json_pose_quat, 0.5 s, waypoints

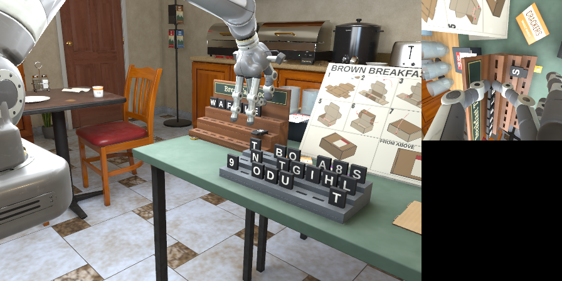R 808 -21 165, 49 -4 -87, -87 7 -49, 2, tips 0 -15 175, 30 115 165, 0 10 178, -30 116 164. Base. Camera -73 -571 340, 72 63 -29, 66 -75 1
{"arm": {"position": [0.808, -0.021, 0.165], "rotation": [0.171, -0.657, 0.710, -0.186], "gripper": 0.002, "thumb": [0.000, -0.015, 0.175], "index": [0.030, 0.115, 0.165], "middle": [0.000, 0.010, 0.178], "ring": [-0.030, 0.116, 0.164]}, "base": [0.000, 0.000, 0.000]}

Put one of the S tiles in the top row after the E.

{"arm": {"position": [0.762, -0.114, 0.161], "rotation": [0.158, -0.660, 0.713, -0.173], "gripper": 0.024, "thumb": [0.000, -0.025, 0.176], "index": [0.030, 0.124, 0.158], "middle": [0.000, 0.022, 0.178], "ring": [-0.030, 0.123, 0.158]}}
